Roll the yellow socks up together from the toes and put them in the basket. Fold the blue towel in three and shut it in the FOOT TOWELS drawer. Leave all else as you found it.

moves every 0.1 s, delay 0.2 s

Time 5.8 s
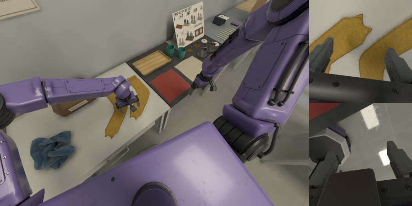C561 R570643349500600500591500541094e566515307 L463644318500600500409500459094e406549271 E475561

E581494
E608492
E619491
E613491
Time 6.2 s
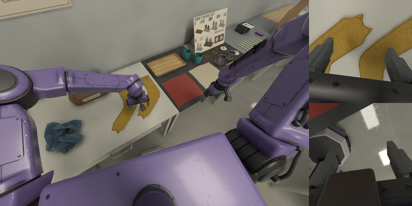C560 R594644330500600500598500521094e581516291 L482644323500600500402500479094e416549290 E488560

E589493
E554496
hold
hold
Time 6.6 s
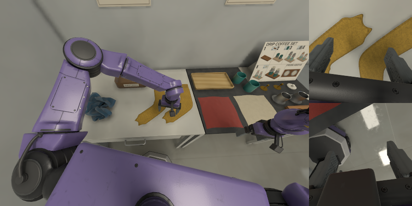C558 R629644275500600500596500473094e599516246 L526645321500600500404500527094e452550321 E515558

hold
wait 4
L501501502501501500500
L502503505504502499500
L505505511507504498500
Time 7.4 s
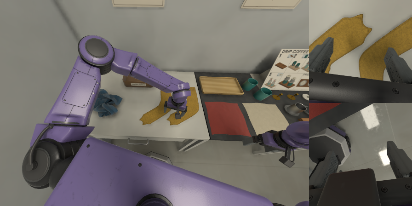C558 R630644271500600500595500470094e599516243 L529645320500600500405500530094e455550322 E517558

L508508516511507496500
L512509521515511494500
L516510523518514493500e508502499
L521509524520517492500
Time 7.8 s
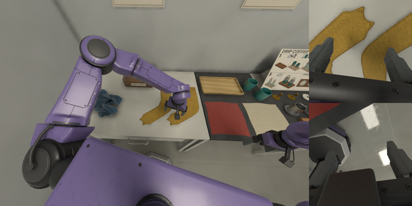C558 R630644271500600500595500470094e599516243 L531647323502600508406500534094e457550322 E517558

L526508523521521491500
L530507518521526490500
L535505510521531489500
L538504498520536489500e515501495
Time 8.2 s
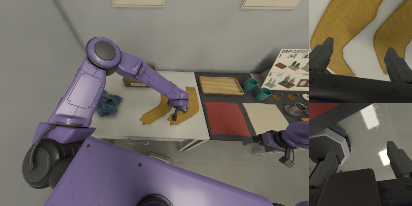C558 R630644271500600500595500470094e599516243 L538651332516594530415498553094e461550321 E517558

L545499485517540486500e514500495
L553487470511544482500e509498496
L555475456504546481500e502498499
L545471447499547485500e498497500
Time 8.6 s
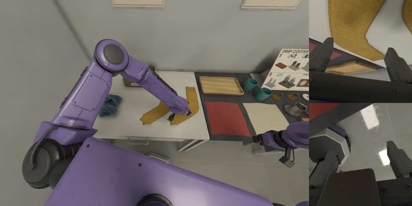C558 R630644271500600500595500470094e599516243 L552652333545580538445491583094e466551319 E517558

L527475442498548491500e495497501
L508484443499547497500e495498501
L489494449502545504500e495498501
L475502460505543510500e495498501
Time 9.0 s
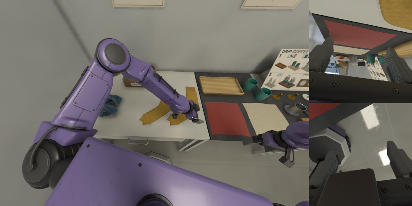C558 R630644271500600500595500470094e599516243 L569643315573568503501495600094e467550319 E517558

L463510476509539516500e496498501
L456515492512534520500e498498500
L453516507515529522500e497498500
L454515519518524522500e498498500
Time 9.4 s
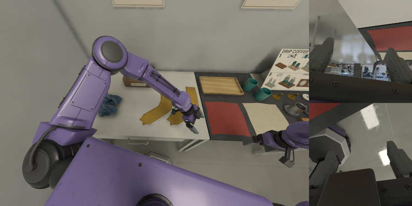C558 R630644271500600500595500470094e599516243 L562643299557576469554493584094e465548319 E517558

L458511528520520521500e498498500
L463507534520516519500e499498500
L469503536519512516500e499497499
L475500534517509514500e500498499
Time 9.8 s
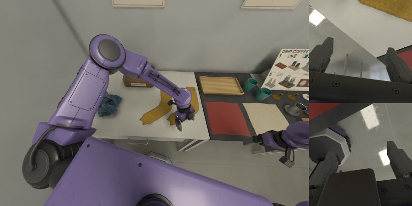C558 R630644271500600500595500470094e599516243 L543649305521595477582496557094e464548319 E517558

L481498529514506511500e500498499
L487498521511504508500e500499500
L492498513507502504500
L497499506503501502500
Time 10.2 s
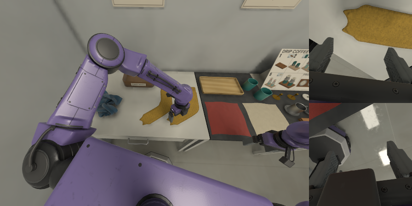C558 R630644271500600500595500470094e599516243 L535649316504600494588499548094e464547319 E517558

hold
L500500500
hold
hold
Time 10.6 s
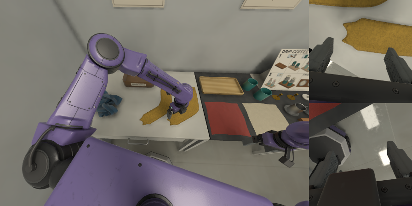C558 R630645271500600500595500470094e599517243 L533649320500600500589500546094e464547319 E517558

R500500501
R500500506500498499500
R499502516499496499500e500505508
R498503529499492498500e500508514
R495505542499490497500e501512520
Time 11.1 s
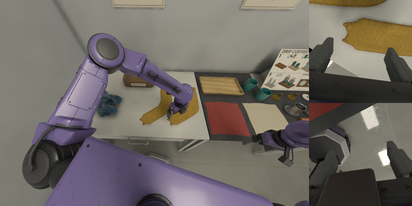C558 R630645272501600500596499472094e599517243 L533649320500600500589500546094e464547319 E517558

R490507555499487496500e500516526
R482510567500485496500e500520530
R473512577501484496500e499525533
R463512585504485496500e499529534
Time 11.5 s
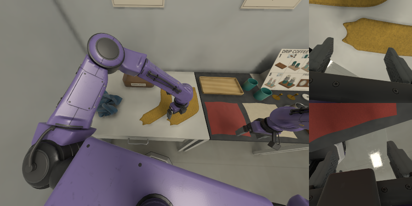C558 R628647289505600498599495486094e599521250 L533649320500600500589500546094e464547319 E517558

R453512590507487496500e498532533
R444510592510489498500e497535532
R437507590512492499500e496537530
R435502585513496501500e495538527
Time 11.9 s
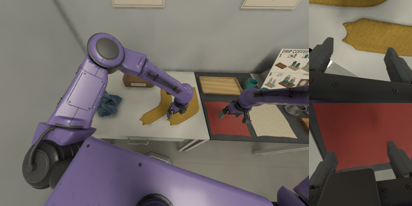C558 R611652325510599506599490505094e598535266 L533649320500600500589500546094e464547319 E517558

R437497578515500503500e495538524
R444494569515503505500e495535519
R453492559514506505500e496534515
R463491549513508506500e496529512
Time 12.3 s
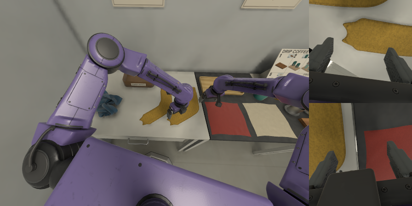C558 R590652352508598520599491507094e597545274 L533649320500600500589500546094e464547319 E517558

R473491540511509506500e497526509
R482492530509508505500e498519506
R489494520506506503500e499515504
R494497510e499507502
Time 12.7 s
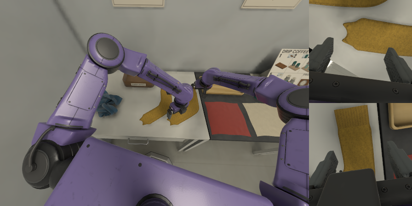C558 R576649371504594535600498494094e595559280 L533649320500600500589500546094e464547319 E517558

R498499504502501501500
hold
hold
hold
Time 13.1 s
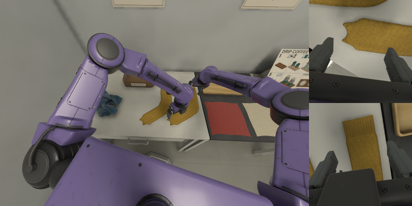C558 R575648374503593537600500492094e594561280 L533649320500600500589500546094e464547319 E517558

R500510500500500500460 L500510500500500500460
R500520499499500500460 L500520500501500500460
R500527499499500500460 L500527500501500500460
R501527501500500500482 L500527500500500500484
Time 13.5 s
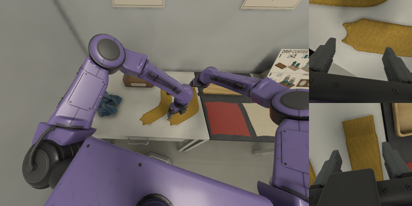C558 R575652374503593537600500492054e594563281 L533653320500600500589500546056e465549319 E517558

R500527500 L500528500
R500525500 L500526500e504518503
R500517499 L499517500
hold
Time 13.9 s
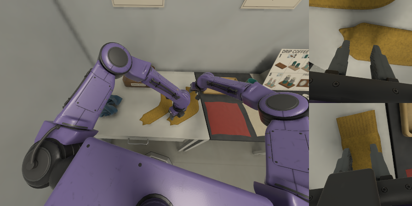C558 R575661374503593537600500492036e592567282 L533662320500600500589500546040e468553319 E517558

L500501500
hold
hold
hold
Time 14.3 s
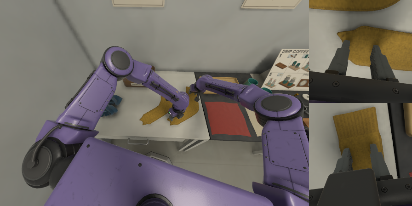C558 R575664373503593537600500492036e591570283 L533665320500600500589500546040e468556320 E517558

R500502500 L500501499
R500503500 L500503499
R500504499 L501504498
R500504499 L501505498
R501505499 L501505498
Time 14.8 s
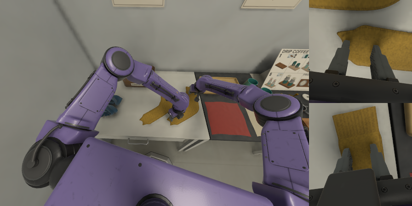C558 R575664373503593537600500492036e591570283 L533665320500600500589500546040e469556320 E517558

R501505499 L500505499
R500504499 L500504499
R500504499 L500504499
R500504500 L500504500
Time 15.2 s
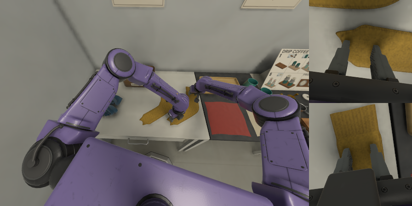C558 R575666373503593537600500492036e591571283 L533667319500600500589500546040e470558320 E517558

R500505500 L500505500
R500505500 L500505500
R500500500 L500500500
hold
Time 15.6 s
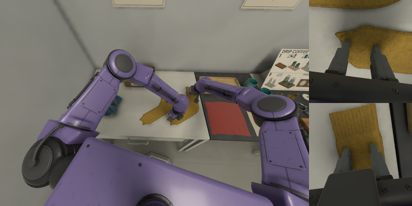C558 R575667373503593537600500491036e591572284 L534669319500600500589500546040e471559320 E517558

R500500500500500500500
hold
hold
hold
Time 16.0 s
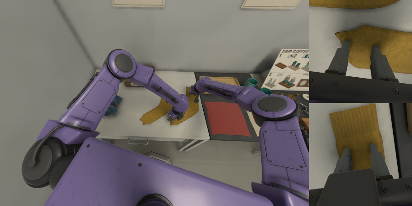C558 R575667373503593537600500492036e591572283 L534668319500600500589500546040e470558320 E517558

R500502500 L500502500
R500503500500500500490 L500503500500500500490
R500503501 L500503500
R500503501500500500492 L500503501500500500490
R501503502 L501503501
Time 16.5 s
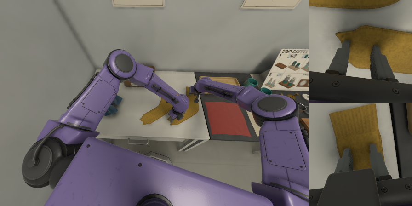C558 R575667373503593538600500492025e591572283 L534668319500600500589500546029e470558320 E517558

R501503502500500500491 L501503501500500500490
L502503501
R500503502500500500495 L502503501500500500495
R500503503 L502503501500500500495
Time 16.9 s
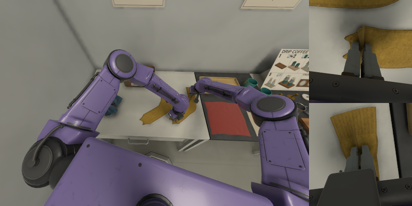C558 R575667374503593538600500492008e591572284 L534668319500600501589499546009e471558320 E517558

L501503501
R501503502 L501503501
hold
L501503501499500500490
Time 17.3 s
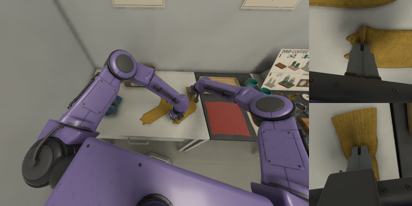C558 R575667374503593538600500492003e590573284 L535668320501600501589499546004e471559320 E517558

hold
L500503501
hold
R500500501 L499500501
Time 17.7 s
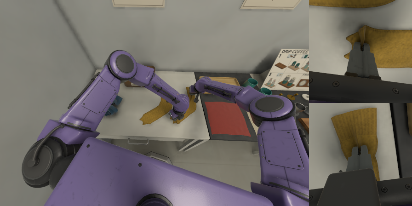C558 R575667374503593538600500492003e590573284 L535668320501600500589499546004e471559320 E517558

R494488502 L493488501
R486474503 L486474501
R474468503 L476468501
R464473503501499500500 L468473501500499501500e470474502
R455484505502498500500 L459483503500498501500e465480503
